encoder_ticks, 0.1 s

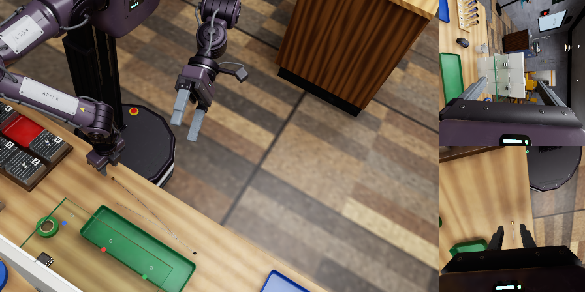R joints -10 98 -28 125 -54 -14 125, 277 -381 72, 0 0 -100, 10 100 0, 35. L joints 100 -15 -76 57 -37 1 -13, 529 -385 513, 27 -89 -38, -14 -42 90, 110. Torso joints 794. Camera 749 -817 1219, -16 52 -84, 85 50 14
1937,3167,1729,3472,1438,1893,3470,35,3188,1875,1181,2695,1632,2056,1903,110,794

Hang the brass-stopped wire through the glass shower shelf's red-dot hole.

1931,3152,1728,3462,1443,1881,3458,35,3189,1874,1181,2693,1632,2057,1902,110,794
